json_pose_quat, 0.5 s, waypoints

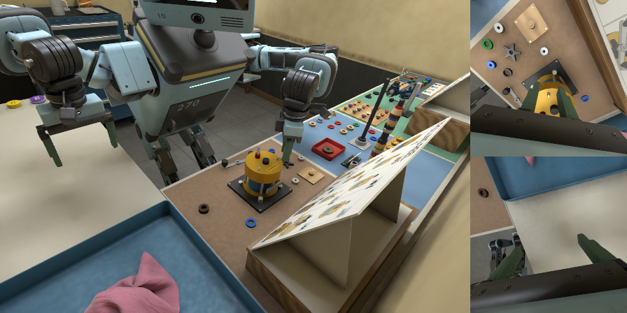R 295 -439 211, 0 0 -100, 0 -100 0, 110. L 524 20 138, 0 0 -100, 67 -74 0, 34. Base. Camera 862 -513 577, -57 55 -61, 66 75 6
{"right": {"position": [0.295, -0.439, 0.211], "rotation": [0.000, -1.000, 0.000, -0.001], "gripper": 0.110}, "left": {"position": [0.524, 0.020, 0.138], "rotation": [0.001, 0.934, 0.358, 0.001], "gripper": 0.034}, "base": [0.000, 0.000, 0.000]}

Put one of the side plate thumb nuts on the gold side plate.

{"left": {"position": [0.548, 0.075, 0.086], "rotation": [0.001, 0.648, 0.761, 0.000]}}
